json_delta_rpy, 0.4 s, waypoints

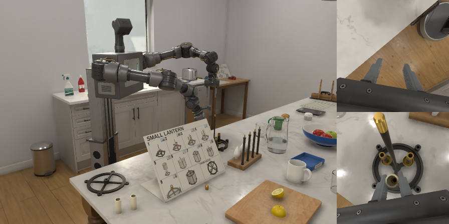R 627 97 107, 51 8 -86, 16 -99 0, 25. L 589 402 271, 0 0 -100, -99 -13 0, 50. Base. Camera 903 -1518 683, -31 91 -27, 95 32 0

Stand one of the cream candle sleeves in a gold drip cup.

{"right": {"position": {"x": 1.0, "y": 0.1, "z": -43.5}, "rotation": {"roll": 0.1, "pitch": 0.0, "yaw": 0.0}, "grip": 0.00}, "left": {"position": {"x": 0.5, "y": -0.1, "z": -0.3}, "rotation": {"roll": 0.0, "pitch": 0.1, "yaw": 0.0}}, "base": {"forward": -0.1, "left": 0.0, "turn_left": 0.0}}
